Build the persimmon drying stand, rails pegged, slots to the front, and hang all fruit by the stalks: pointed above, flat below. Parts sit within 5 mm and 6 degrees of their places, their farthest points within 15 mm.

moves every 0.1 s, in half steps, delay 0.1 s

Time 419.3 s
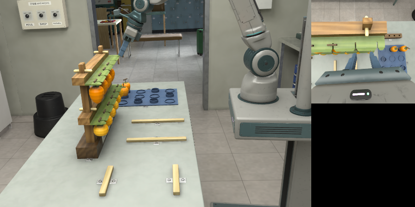C521 R457572585453588506499492600039e564489555

R504534605496488499500
R501538605494488501500
R499540604493488502500
R496544601493488505500
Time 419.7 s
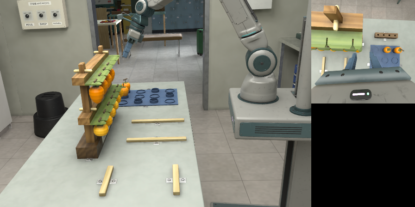C521 R458579607453588499490496599039e557493566

R495550600495490506503
R491558594495492506500
R488564589495494506500
R485572584496496507500
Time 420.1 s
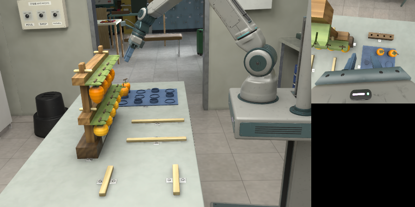C521 R456590626450586492484500599042e551500581

R483578580497500510500
R481582573498502512500
R479584566498502512500
R480582559498502512500e477568559
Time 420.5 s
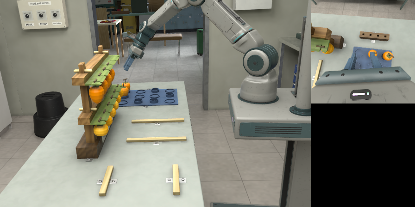C521 R453606642445583490483501599042e545512597

R480574551499504510500e480564551
R488554537499504507500e490546536
R492532522
R497512510500500503500
